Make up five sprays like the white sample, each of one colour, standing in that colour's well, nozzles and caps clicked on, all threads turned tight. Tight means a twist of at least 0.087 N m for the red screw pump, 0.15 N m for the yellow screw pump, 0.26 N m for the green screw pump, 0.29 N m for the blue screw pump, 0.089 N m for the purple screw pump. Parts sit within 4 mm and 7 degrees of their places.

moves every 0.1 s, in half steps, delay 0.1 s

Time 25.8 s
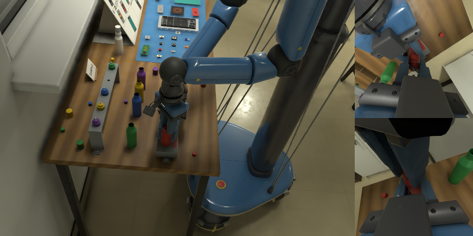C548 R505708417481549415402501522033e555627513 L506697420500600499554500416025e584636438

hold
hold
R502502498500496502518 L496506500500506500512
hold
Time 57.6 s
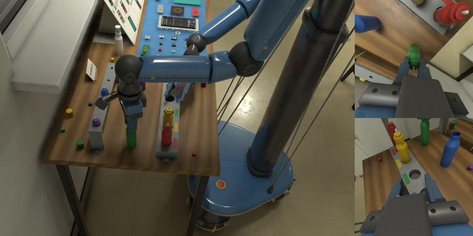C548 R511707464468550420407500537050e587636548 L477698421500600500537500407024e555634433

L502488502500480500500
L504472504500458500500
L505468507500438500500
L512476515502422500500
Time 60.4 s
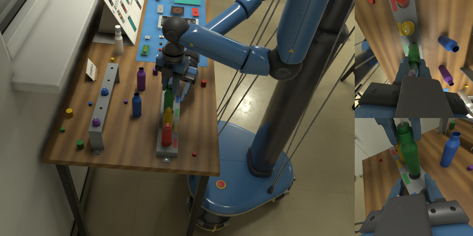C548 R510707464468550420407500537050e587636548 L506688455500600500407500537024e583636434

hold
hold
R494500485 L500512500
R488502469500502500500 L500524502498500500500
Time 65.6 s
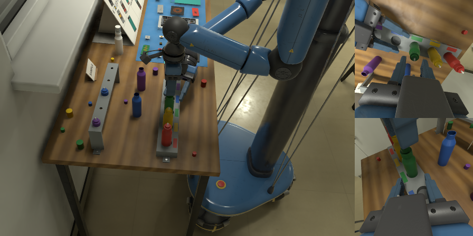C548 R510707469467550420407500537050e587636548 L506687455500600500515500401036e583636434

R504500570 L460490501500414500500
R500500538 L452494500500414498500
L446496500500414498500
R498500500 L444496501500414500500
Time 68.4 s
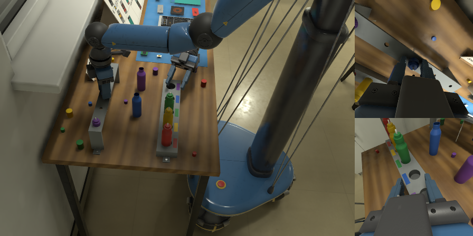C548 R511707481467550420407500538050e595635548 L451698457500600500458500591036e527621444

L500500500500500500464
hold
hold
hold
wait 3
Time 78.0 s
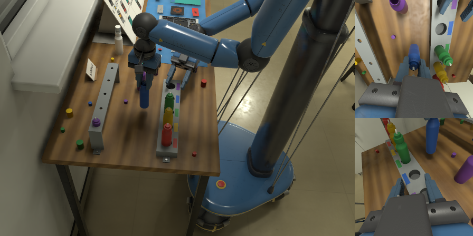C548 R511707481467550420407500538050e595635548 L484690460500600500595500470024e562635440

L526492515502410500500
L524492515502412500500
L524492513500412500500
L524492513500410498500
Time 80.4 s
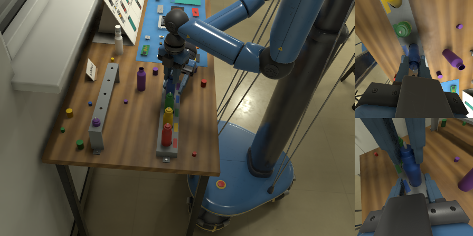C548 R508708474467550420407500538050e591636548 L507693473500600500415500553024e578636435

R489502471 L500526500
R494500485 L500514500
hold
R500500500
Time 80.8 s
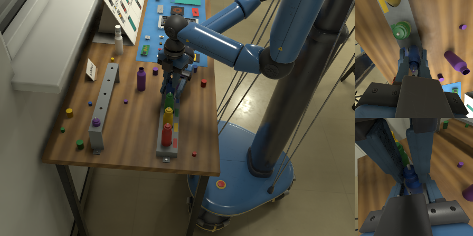C548 R506708470467550420407500538050e586636547 L507697473500600500415500553024e578636436

hold
R498500500500500498460 L500508500502506500500
R498500500500500498460 L502508500502544500500
R500500500500500500460 L502508500500584500500
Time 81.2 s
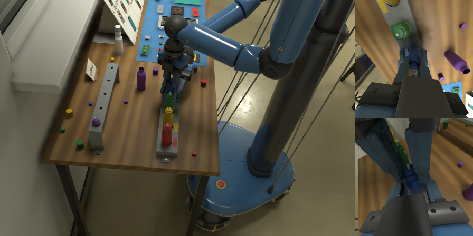C548 R506708470467550420407500538049e586636547 L507697473500600500419500558024e578636435

R500500500500500500460 L500508500500602500500
R502500498500500500490 L500508502500606500500
R502500498500500500490 L500508502500606500500
R502500498500498500490 L500508500500608500500
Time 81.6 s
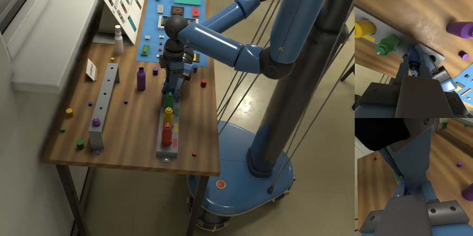C548 R506708470467550420408500538035e586636546 L508697473499600500481500598024e578636435

L500508500500608500500
L500508502500606500500
L500508502500606498500
L500508502500608498500
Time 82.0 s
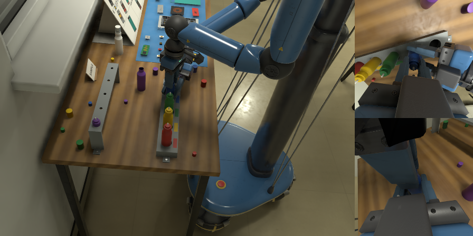C548 R506708470467550419407500538035e586636546 L508697473499600500549501587024e578636435

L500506500502608500500
L500506500502606500500
L500506502500606500500
L500506502500606500500
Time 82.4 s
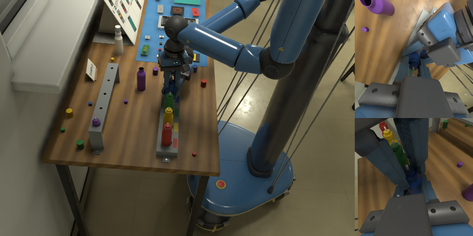C548 R506708470467550420407500538035e586636546 L507697473499600500599501515024e578636435

L500506502500606498500
L500506502500606498500
L502506502500608500500
L502506500500608500500
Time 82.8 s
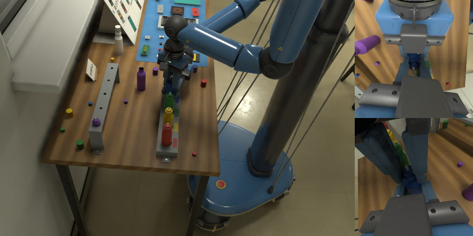C548 R506708470468549419407501538035e586636546 L507697473500600500580500440024e578636435

L502506500500608500500
R502500496 L500506502500608498500
L502506504502608498500
R499500494502496500490 L502506504502602500500
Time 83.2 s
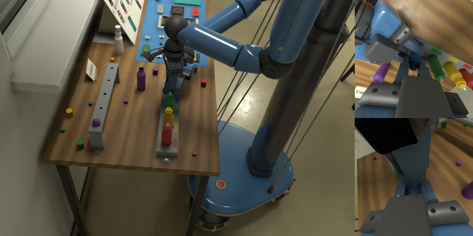C548 R506708470466550420408500539033e587636547 L507697473500600499513499401024e578636436

L500506502502566500500
R501500494 L498506504502526500500
L498506504502510500500
hold
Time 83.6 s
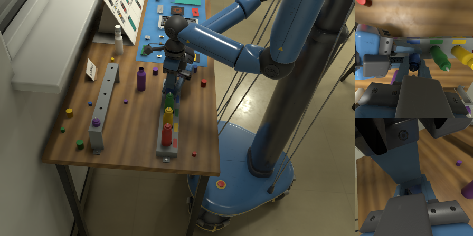C548 R506708470466550420408500540032e587636547 L508697472500600499477499403024e578636435

hold
hold
R501500494500494502518 L498506504502506500512
hold
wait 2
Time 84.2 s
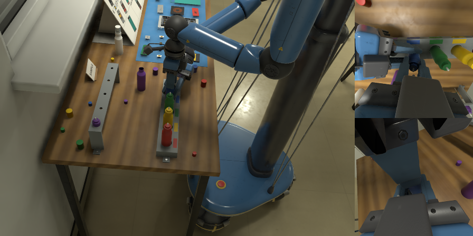C548 R506708470466550420408500540032e587636547 L508697472500600499476499403024e578636435

R501500494500496500500
hold
hold
hold
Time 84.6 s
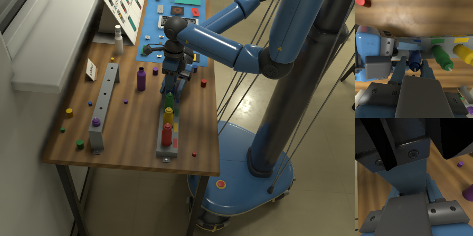C548 R506708469467550420407500538050e586636547 L507698473500600500474500403036e578637436

R507498521 L500480500500498500500
R519494556 L500444500
R522494586500496500500 L496436496500478500500
R516496601500492500500 L489458489500440500500
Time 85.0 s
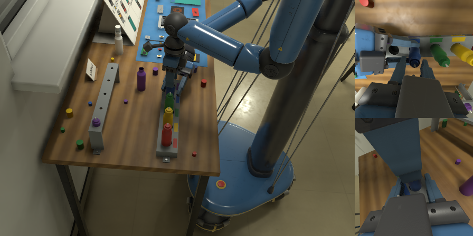C548 R508708475468550420407500537050e590636548 L507692473500600500475500403036e578636435

R507498598500490500500 L475478479500416500500
R504500582500490500500 L464488470500410500500
R500502554500492500500 L453492461500410500500
R499502524 L448496454500410500500
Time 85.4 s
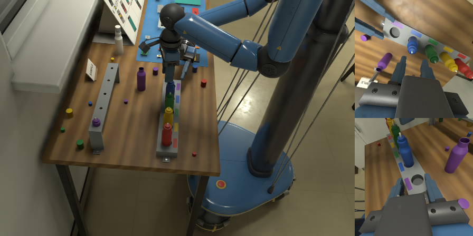C548 R511707496473550418405500531050e595635544 L503686469500600500530500405036e575636437

L444496450500408500500
L444496448500410500500
L444498448500410500500
L444500448498410500500
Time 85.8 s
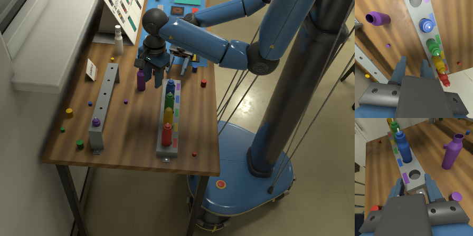C548 R511707499475550417404500529050e594636543 L492685459500600501579500439036e567636438

L442500448498410500500
L442498448500410500500
L444498450500410500500
L444500450498410500500
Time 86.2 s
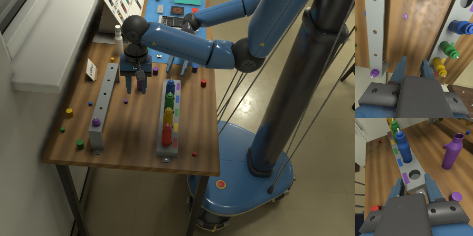C548 R511707499474550417404500529050e594636543 L477685447500600501599500513036e556634438

L444500448498410500500
L442498448500410500500
L442498448500408502500
L444500450500408500500
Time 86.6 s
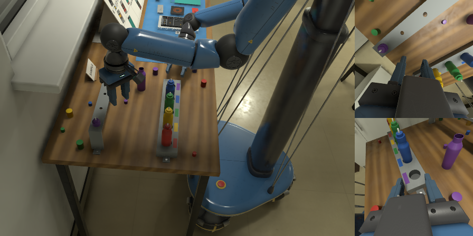C548 R511707499474550417404500529050e594636543 L464685435500600500568499573036e544630436

L450502453500410500500
L455504459498410500500
L466508468498414500500
L475510479500418502500
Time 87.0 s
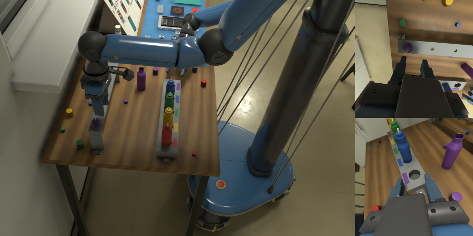C548 R511707499474550417404500529050e594636543 L453686425501600500505500600036e532625432

L487520489500438502500
L495538495500470500500
L500546498500490500500
L500546500
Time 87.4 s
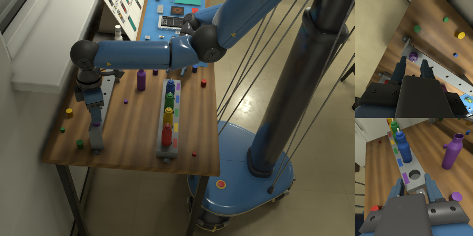C548 R511707499474550417404500529050e594636543 L449690422500600500462500593036e528622431

L500534500
hold
hold
hold
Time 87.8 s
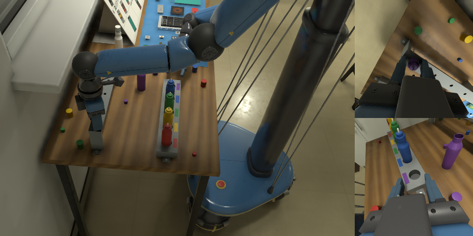C548 R511707499475550417404500529050e594636543 L449698422500600500460500592036e526621430

L502500502
L500500502500500500464
L500500500
hold
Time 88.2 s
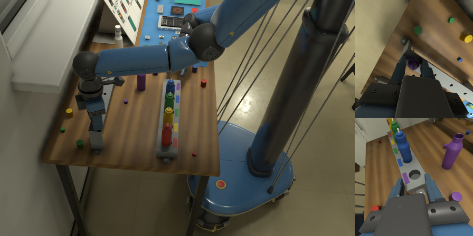C548 R511707499474550417404500529050e594636543 L449698422500600500460500592036e526621431

hold
hold
hold
L500480500
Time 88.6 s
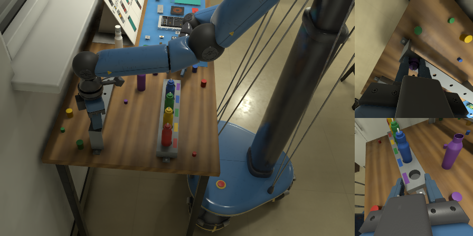C548 R511707499474550417404500529050e594636543 L449698422500600500460500592024e526621431

L500446500
L500418502
L502404502
L505410505500490500500
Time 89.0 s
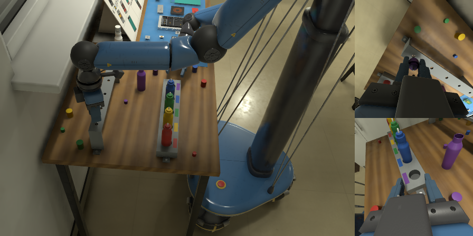C548 R511707499475550417404500529050e594636543 L449688422500600500460500592024e529623431

L505434511500470500500
L514460533500450498500
L526478563500432500500
L536488584500424500500
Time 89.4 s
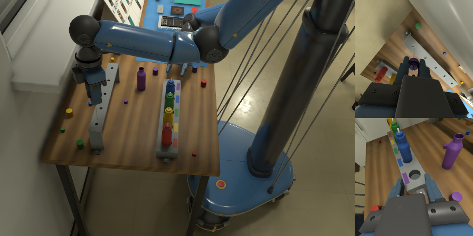C548 R511707499475550417404500529050e594636543 L451673426500600500441500581024e530624432

L541494594502424500500
L541496596502426500500
L539500594502428500500
L539500594502426500500
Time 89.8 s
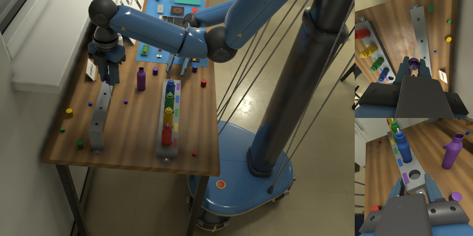C548 R511707499474550417404500529050e594636543 L460671446499600500407499536024e538628439

L539500596502426500500
L539500596502426498500
L539502596502428498500
L539502594500430500500
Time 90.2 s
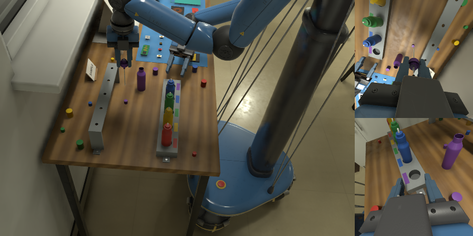C548 R511707499475550417404500529050e594636543 L469671467499600500402499481024e544630445

L539504592500430500500
L534504581502440500500
L525504561502454500500
L517502538502470500500
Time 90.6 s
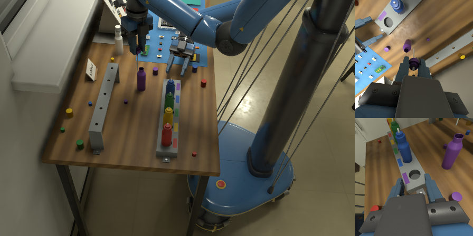C548 R511707499474550417404500529050e594636543 L477672486500600499423499436024e547630451

L506502515
L500500502
hold
hold
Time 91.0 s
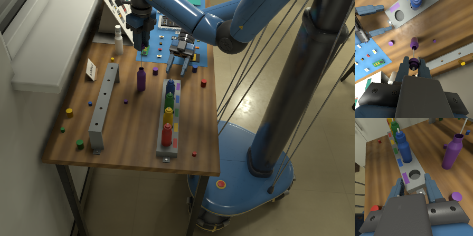C548 R511707499474550417404500529050e594636543 L479673491500600500433500426024e547630453

hold
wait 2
L500536500500498500500
L498572500
L500588500
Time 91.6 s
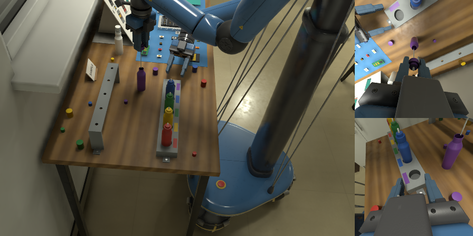C548 R511707499474550417404500529050e594636543 L479675491500600500433500426024e548630452

L500586500
L500566500
L500542500
L500530498
